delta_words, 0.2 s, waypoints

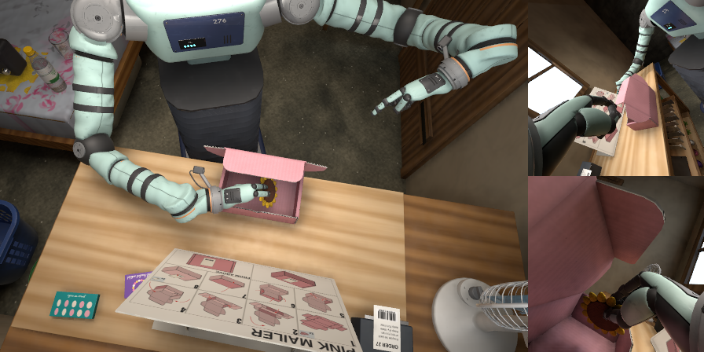R 35 745 277, 66 68 32, 74 -66 -14, 1, tips 12 29 104, 18 43 105, 2 43 105. L 317 571 400, -23 97 -12, 87 26 42, 0, tips 28 -66 80, 24 -92 102, 5 -34 54. Base. Camera 1600, 4 92 39, 100 -5 0

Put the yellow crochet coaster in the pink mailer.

R right 22 down 12 near 2 tipleft 1 close 1t502524489i498485492m502490495 L right 0m500500500 B500500500
